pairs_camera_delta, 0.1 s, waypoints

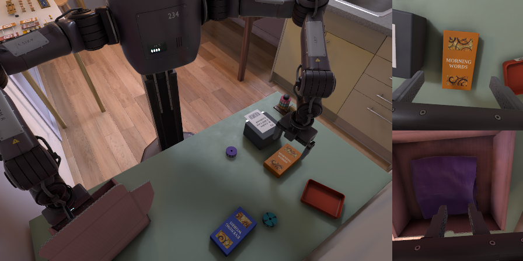R -343 265 700, 2 64 77, -67 58 -46, 34. L 337 56 839, 3 63 77, 62 59 -51, 107. Base. Camera 805, -3 -63 -77

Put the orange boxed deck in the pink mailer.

R: position x=+63 y=-68 z=+36 rotation rx=+0.6 ry=+0.3 rz=-0.2 | L: position x=+0 y=+0 z=+0 rotation rx=+0.0 ry=-0.1 rz=+0.1 | base forward=+1 left=+0 turn_left=+0.0
